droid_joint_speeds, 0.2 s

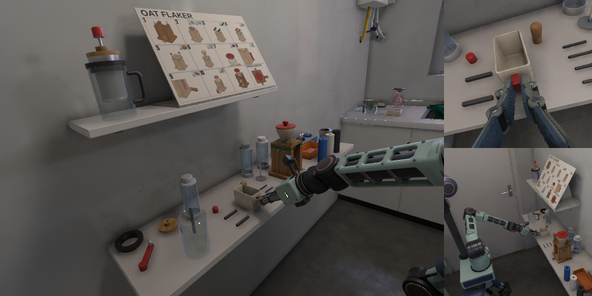R joints -96 78 -66 120 147 21 112, 554 273 48, 80 0 -59, 0 -100 0, 11. Torso joints 354. Base. Camera 136 790 480, 71 -62 -33, -68 -73 -11

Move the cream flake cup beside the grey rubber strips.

[0.01, 0.06, 0.02, -0.02, 0.05, 0.01, 0.01, 1.00, 0.001, 0.000, 0.000, 0.00]
